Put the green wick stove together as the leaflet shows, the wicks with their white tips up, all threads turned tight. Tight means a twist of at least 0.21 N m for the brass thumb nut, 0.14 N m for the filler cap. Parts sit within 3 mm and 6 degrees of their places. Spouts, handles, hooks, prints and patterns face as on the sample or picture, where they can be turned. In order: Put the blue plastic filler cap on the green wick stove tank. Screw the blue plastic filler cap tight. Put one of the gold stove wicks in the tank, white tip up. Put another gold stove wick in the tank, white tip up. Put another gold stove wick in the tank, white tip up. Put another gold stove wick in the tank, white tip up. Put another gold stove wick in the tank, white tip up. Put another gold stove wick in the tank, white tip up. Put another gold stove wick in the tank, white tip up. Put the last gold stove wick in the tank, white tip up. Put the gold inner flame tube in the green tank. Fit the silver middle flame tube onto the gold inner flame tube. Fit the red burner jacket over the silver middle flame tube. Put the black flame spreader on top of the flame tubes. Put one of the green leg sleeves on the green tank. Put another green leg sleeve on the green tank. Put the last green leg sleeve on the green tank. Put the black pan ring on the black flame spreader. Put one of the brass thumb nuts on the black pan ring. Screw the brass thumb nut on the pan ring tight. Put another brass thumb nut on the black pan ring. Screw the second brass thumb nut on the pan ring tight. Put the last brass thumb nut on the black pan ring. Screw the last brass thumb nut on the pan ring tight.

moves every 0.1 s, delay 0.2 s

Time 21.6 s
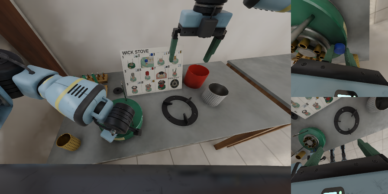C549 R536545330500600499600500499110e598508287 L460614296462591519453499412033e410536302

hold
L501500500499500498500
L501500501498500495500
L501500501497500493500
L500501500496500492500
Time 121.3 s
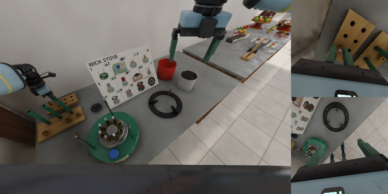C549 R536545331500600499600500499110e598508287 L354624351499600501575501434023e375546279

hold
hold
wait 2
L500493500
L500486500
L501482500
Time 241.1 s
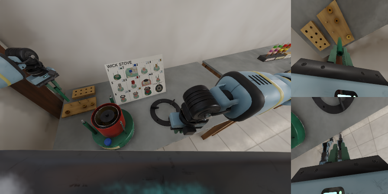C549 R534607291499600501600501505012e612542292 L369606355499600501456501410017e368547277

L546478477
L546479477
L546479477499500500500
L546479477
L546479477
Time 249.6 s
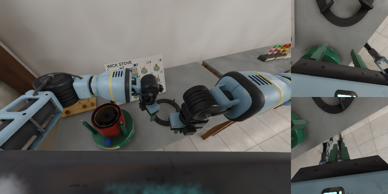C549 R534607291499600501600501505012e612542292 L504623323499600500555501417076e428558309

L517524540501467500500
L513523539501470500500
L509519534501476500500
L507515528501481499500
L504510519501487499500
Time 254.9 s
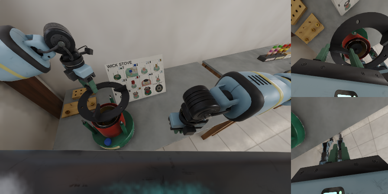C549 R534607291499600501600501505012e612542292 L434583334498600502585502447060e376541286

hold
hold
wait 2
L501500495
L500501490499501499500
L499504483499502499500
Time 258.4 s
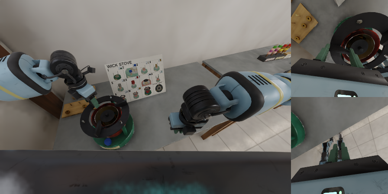C549 R534607291499600501600501505012e612542292 L434598324500600501584500445060e370548280

hold
hold
hold
hold
L500499500500500499510
L500500500500500500500
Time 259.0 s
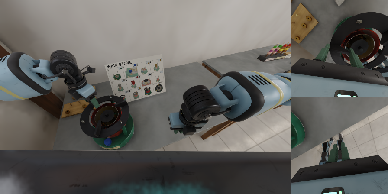C549 R534607291499600501600501505012e612542292 L434598324500600501584501445060e370548280

hold
hold
hold
L500497500
L500491500
L500485500
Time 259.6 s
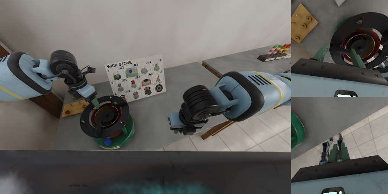C549 R534607291499600501600501505012e612542292 L434598324500600501584501445070e370548280

L499482501500500500468
L496487504500498500500
L492497508500495500500
L486507514500487500500
L480514521500477500500
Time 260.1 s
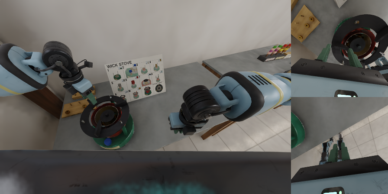C549 R534607291499600501600501505012e612542292 L433591325500600501584501446048e370546280

L475520526500471500500
L471524530500468500500
L470526532500467500500
L469527533501467501500
L470529531501466501500e506507506
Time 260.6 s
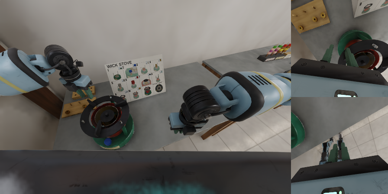C549 R534607291499600501600501505012e612542292 L422600337500600500599500486038e370549279

L472532529501464500500
L475535526501467500500
L478540523501472500500
L482543519501481500500
L487545515
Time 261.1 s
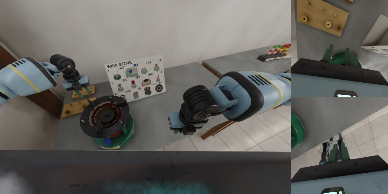C549 R534607291499600501600501505012e612542292 L406616353499600501588500548038e374555283

L492541510
L496535505500500500500
L499525502
L500516501
L500508500
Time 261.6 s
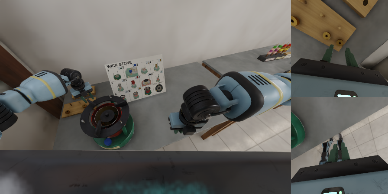C549 R534607291499600501600501505012e612542292 L399639360499600500578500563038e381564287

hold
hold
L500500500
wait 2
L500504501
L500508501
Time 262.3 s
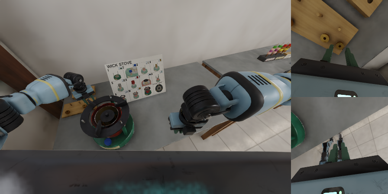C549 R534607291499600501600501505012e612542292 L399643360499600501578500562038e382566288

L500512501
L500513501
L500511500
L500507500
L499504500
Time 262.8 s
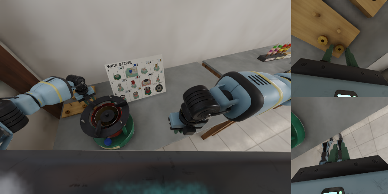C549 R534607291499600501600501505012e612542292 L399648361499600500578500562038e384569289

hold
hold
L501500500501500500480
hold
hold
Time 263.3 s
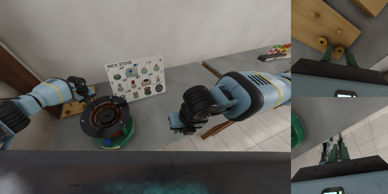C549 R534607291499600501600501505012e612542292 L399650361499600501578500562037e385570289

hold
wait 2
L500494500
L500486500
L500475500
L501466499
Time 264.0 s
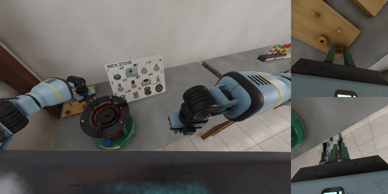C549 R534607291499600501600501505012e612542292 L399648361499600502578500562026e384569288

L506461497
L513461495499499500500
L522461491499495500500
L529462488499490500500e494483499
L533463486499485500500
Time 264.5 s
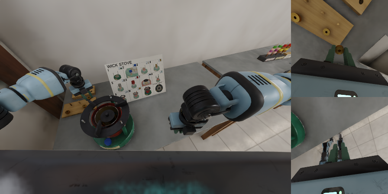C549 R534607291499600501600501505012e612542292 L403629359499600501577500564026e379562286

L534465484499481500500
L536467484500481500500
L537468485500482500500
L537468484499483499500
L537468484499484499500
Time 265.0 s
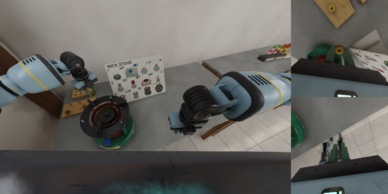C549 R534607291499600501600501505012e612542292 L422610351498600502554499584026e377554286

L538469484499484500500
L537470485500484500500
L534472486500484500500
L530476487499485500500e513488511
L525485489499489500500
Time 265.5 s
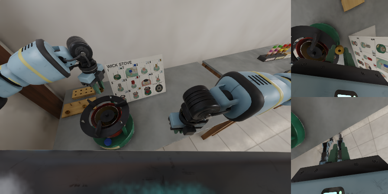C549 R534607291499600501600501505012e612542292 L442592342499600502526499597026e382549292

L519494492500493500500
L510503496
L503506499500499499500
L500505500
hold
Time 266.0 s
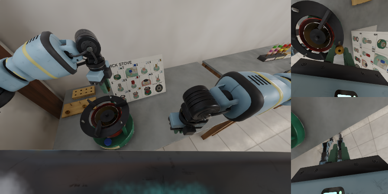C549 R534607291499600501600501505012e612542292 L452588338499600501511499599026e388546296

hold
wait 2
L500502500
L500504500
L500505500
L499505499
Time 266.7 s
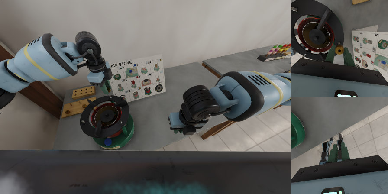C549 R534607291499600501600501505012e612542292 L452589338499600501511499599026e388547296

L499506499
L500506500
L500505501
L500505500
L500506500
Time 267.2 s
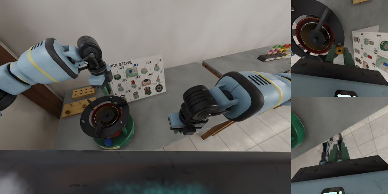C549 R534607291499600501600501505012e612542292 L452593338499600501511499599026e388548296

L500506500
L500505500
L500505500
L500506500
L499506500
